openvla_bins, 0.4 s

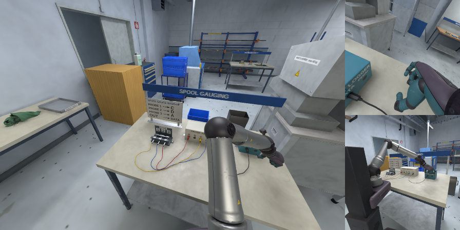R 588 277 713, 9 63 77, 95 17 -25, 32, tips 16 14 108, 16 79 109, 6 43 74, -10 40 65, -21 39 59. Base. Camera 747, 0 -83 -55

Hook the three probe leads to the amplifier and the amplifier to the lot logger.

139 134 95 128 128 128 86 128 128 128 128 128 128 128 128 128 128 128 128 128 128 128 128 128 128
